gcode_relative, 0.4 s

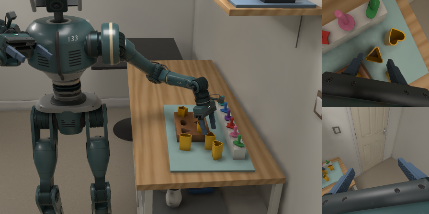R 446 -26 1347, 61 72 -32, 79 -57 23, 110. L 208 637 910, 23 23 -95, 70 -71 0, 61. Base. Camera 1718 244 1797, -89 10 -45, 10 99 2

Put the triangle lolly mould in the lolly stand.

T2 G91 G1 X-0.5 Y0.2 Z-31.2 A0.0 B0.0 C0.0 S54.6
